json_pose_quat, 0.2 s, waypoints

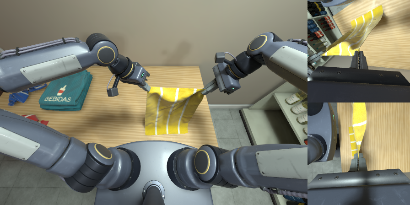R 337 -214 1161, 0 44 -90, 100 0 0, 2. L 341 28 1178, 9 -48 -87, 46 80 -40, 2. Base. Head 0 60. Camera 38 0 1591, 49 0 -87, 0 -100 0
{"right": {"position": [0.337, -0.214, 1.161], "rotation": [0.160, -0.689, -0.689, -0.158], "gripper": 0.002}, "left": {"position": [0.341, 0.028, 1.178], "rotation": [0.099, 0.217, 0.943, -0.232], "gripper": 0.002}, "base": [0.000, 0.000, 0.000], "head": [-0.002, 1.052]}

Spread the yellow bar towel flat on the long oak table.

{"right": {"position": [0.361, -0.214, 1.138], "rotation": [0.159, -0.690, -0.688, -0.159], "gripper": 0.000}, "left": {"position": [0.367, 0.028, 1.155], "rotation": [0.102, 0.204, 0.946, -0.230], "gripper": 0.000}, "head": [0.000, 1.052]}
